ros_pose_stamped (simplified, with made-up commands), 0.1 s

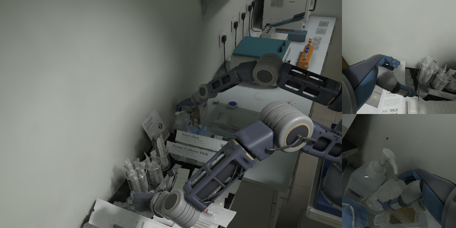R 950 -138 830, 15 11 -98, 98 -15 13, 71, tips 12 -3 104, 18 81 105, 4 81 105, -11 82 102. L 751 484 1044, 39 -63 -67, -85 -53 0, 75, tips 12 4 104, 18 -83 105, 4 -83 106, -11 -83 102. Camera 338 901 1791, 44 -65 -62, -87 -47 -12
right_pose: {position: {x: 0.9500, y: -0.1381, z: 0.8299}, orientation: {x: 0.755, y: 0.650, z: 0.090, w: 0.007}}
right_gripper: {position: 0.0714}
right_thumb: {thumb_x: 0.0124, thumb_y: -0.0029, thumb_z: 0.1044}
right_index: {index_x: 0.0177, index_y: 0.0810, index_z: 0.1055}
right_middle: {middle_x: 0.0035, middle_y: 0.0811, middle_z: 0.1052}
right_ring: {ring_x: -0.0107, ring_y: 0.0816, ring_z: 0.1024}
left_pose: {position: {x: 0.7515, y: 0.4838, z: 1.0438}, orientation: {x: 0.799, y: -0.442, z: 0.356, w: 0.199}}
left_gripper: {position: 0.0747}
left_thumb: {thumb_x: 0.0123, thumb_y: 0.0044, thumb_z: 0.1040}
left_index: {index_x: 0.0178, index_y: -0.0827, index_z: 0.1055}
left_middle: {middle_x: 0.0036, middle_y: -0.0831, middle_z: 0.1057}
left_ring: {ring_x: -0.0107, ring_y: -0.0830, ring_z: 0.1017}

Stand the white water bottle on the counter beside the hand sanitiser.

right_pose: {position: {x: 0.9457, y: -0.1378, z: 0.8743}, orientation: {x: 0.754, y: 0.651, z: 0.086, w: 0.009}}
right_gripper: {position: 0.0716}
right_thumb: {thumb_x: 0.0122, thumb_y: -0.0030, thumb_z: 0.1045}
right_index: {index_x: 0.0177, index_y: 0.0808, index_z: 0.1055}
right_middle: {middle_x: 0.0036, middle_y: 0.0811, middle_z: 0.1052}
right_ring: {ring_x: -0.0107, ring_y: 0.0820, ring_z: 0.1023}
left_gripper: {position: 0.0749}
left_thumb: {thumb_x: 0.0123, thumb_y: 0.0044, thumb_z: 0.1039}
left_index: {index_x: 0.0178, index_y: -0.0835, index_z: 0.1054}
left_middle: {middle_x: 0.0037, middle_y: -0.0840, middle_z: 0.1056}
left_ring: {ring_x: -0.0106, ring_y: -0.0837, ring_z: 0.1024}
